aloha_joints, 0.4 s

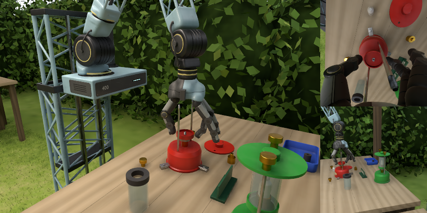R joints -5 27 -16 127 15 29 -39, 562 -73 124, 0 1 -100, 96 29 0, 63, tips 0 -44 176, 30 101 173, 0 43 178, -30 102 173. Torso joints 569. Camera 876 -686 426, -53 79 -31, 83 56 0
[-0.087, 0.465, -0.272, 2.209, 0.268, 0.499, -0.684, 0.42, 0.000, -0.044, 0.176, 0.030, 0.101, 0.173, 0.000, 0.043, 0.178, -0.030, 0.102, 0.173, 0.569]

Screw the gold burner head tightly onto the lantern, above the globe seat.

[-0.101, 0.430, -0.288, 2.207, 0.248, 0.535, -0.666, 0.34, 0.000, -0.037, 0.176, 0.030, 0.124, 0.157, 0.000, 0.036, 0.178, -0.030, 0.124, 0.157, 0.569]
